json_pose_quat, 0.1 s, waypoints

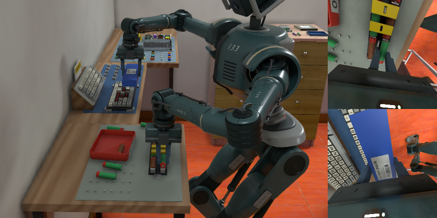R 428 -352 131, 0 0 -100, -98 18 0, 58. L 385 223 35, 0 1 -100, -98 18 0, 16. Base. Camera 581 1320 711, -16 -90 -41, -99 17 1
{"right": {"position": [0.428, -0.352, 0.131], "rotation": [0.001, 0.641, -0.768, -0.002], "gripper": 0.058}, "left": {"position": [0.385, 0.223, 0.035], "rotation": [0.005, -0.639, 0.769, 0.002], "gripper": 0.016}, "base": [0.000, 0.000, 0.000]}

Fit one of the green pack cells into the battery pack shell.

{"right": {"position": [0.428, -0.352, 0.132], "rotation": [0.004, 0.641, -0.768, -0.002], "gripper": 0.049}, "left": {"position": [0.385, 0.223, 0.016], "rotation": [0.006, -0.635, 0.772, 0.002], "gripper": 0.000}, "base": [-0.001, 0.000, 0.000]}
